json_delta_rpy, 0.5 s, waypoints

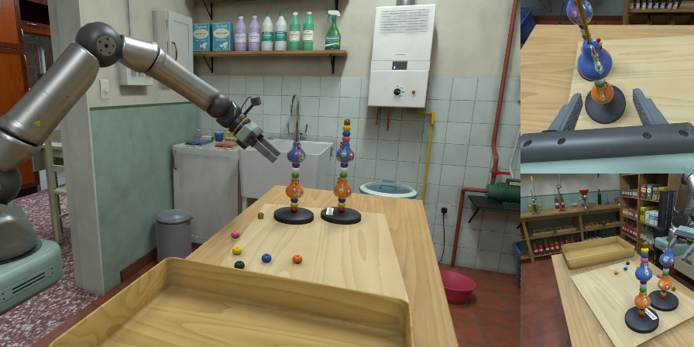R 548 -482 208, 13 -76 -64, -99 -17 0, 71. Camera -515 -803 406, 92 32 -22, 33 -94 2

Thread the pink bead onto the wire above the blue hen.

{"arm": {"position": {"x": -102.4, "y": 47.7, "z": -88.7}, "rotation": {"roll": -0.1, "pitch": 0.1, "yaw": -2.4}, "grip": 0.47}}
